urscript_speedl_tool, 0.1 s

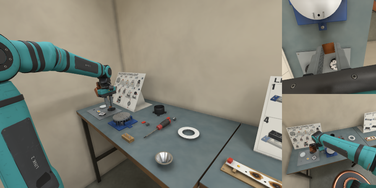R -244 298 836, 0 100 0, -66 0 -75, 24. Camera 399, -3 28 96, 99 11 0

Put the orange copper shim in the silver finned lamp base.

speedl(in_tool([0.216, -0.015, 0.026, -0.02, 0.00, 0.26]), a=5)
rq_move(203)
